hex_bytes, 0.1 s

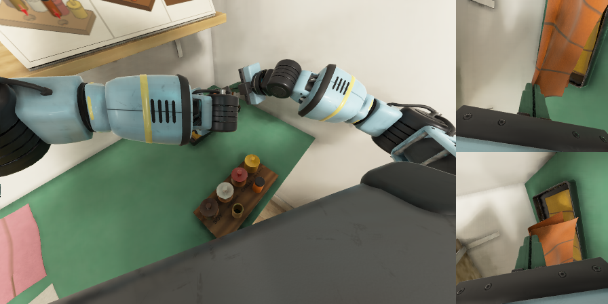R 21 315 515, -60 50 63, 30 87 -39, 2. L -137 312 380, -59 50 63, 31 87 -39, 2. Base. Head -19 54. Camera 482, 0 81 58, 100 0 0

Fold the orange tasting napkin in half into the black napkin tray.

800800800800800800F92800800800800800800F95800800800800800
